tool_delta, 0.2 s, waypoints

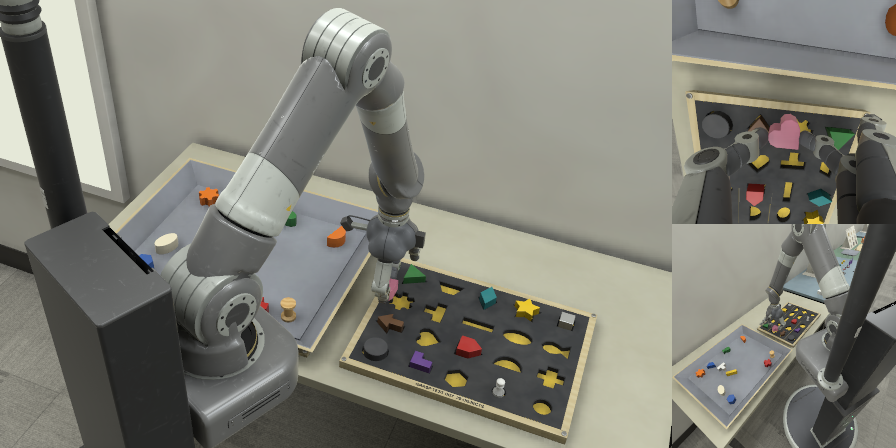R 132 1146 1208, 1 100 3, 33 -3 94, 39, tips 0 -33 176, 30 106 172, 0 29 178, -30 101 173. Base. Camera 2042, 1 64 77, 100 -2 0

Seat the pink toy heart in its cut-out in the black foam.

R432464500499497561486t500504499i500506496m500493498r500500500 B500500500
